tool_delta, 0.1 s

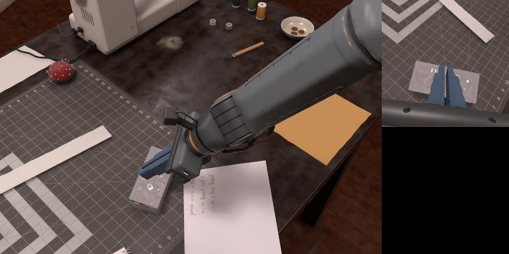R -89 722 482, -62 77 13, 20 0 98, 4. Camera 1682, 0 77 64, 100 0 0

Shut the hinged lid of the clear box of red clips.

R507504507500500500503
